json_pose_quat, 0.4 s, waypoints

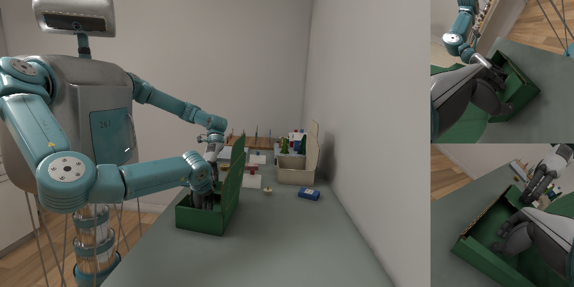R 449 -40 17, 0 -1 -100, 10 99 -1, 18, tips 17 29 124, 21 61 124, 5 63 124. L 451 96 81, 20 -3 -98, 10 99 0, 41, tips 15 -18 124, 21 -74 125, 4 -75 125. Base. Camera 627 -704 412, -20 95 -23, 98 21 1
{"right": {"position": [0.449, -0.040, 0.017], "rotation": [0.000, -0.050, -0.999, 0.005], "gripper": 0.018, "thumb": [0.017, 0.029, 0.124], "index": [0.021, 0.061, 0.124], "middle": [0.005, 0.063, 0.124]}, "left": {"position": [0.451, 0.096, 0.081], "rotation": [0.103, 0.052, 0.993, -0.007], "gripper": 0.041, "thumb": [0.015, -0.018, 0.124], "index": [0.021, -0.074, 0.125], "middle": [0.004, -0.075, 0.125]}, "base": [0.000, 0.000, 0.000]}

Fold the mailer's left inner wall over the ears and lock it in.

{"right": {"position": [0.448, -0.041, 0.004], "rotation": [0.001, -0.049, -0.999, 0.000], "gripper": 0.016, "thumb": [0.015, 0.032, 0.124], "index": [0.021, 0.062, 0.124], "middle": [0.005, 0.063, 0.125]}, "left": {"position": [0.453, 0.098, 0.053], "rotation": [0.103, 0.051, 0.993, -0.007], "gripper": 0.027, "thumb": [0.015, -0.026, 0.123], "index": [0.021, -0.070, 0.125], "middle": [0.004, -0.070, 0.125]}}
